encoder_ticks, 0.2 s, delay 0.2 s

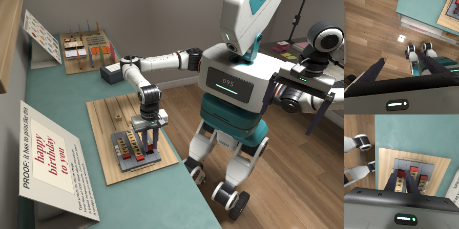R joints 90 33 -81 98 -89 99 1, 465 -134 72, 0 0 -100, 90 -44 0, 29. L joints 156 56 -106 109 -41 115 -121, 280 265 335, 0 0 -100, 0 -100 0, 128. Torso joints 257. Base. Camera 928 330 779, -61 -48 -63, -64 76 5
3070,2424,1127,3161,1035,3173,2056,29,3823,2681,847,3284,1582,3355,672,128,257,0,0,2048

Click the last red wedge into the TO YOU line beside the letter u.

3061,2425,1123,3163,1028,3166,2059,1,3823,2681,847,3284,1582,3354,672,128,257,0,0,2048
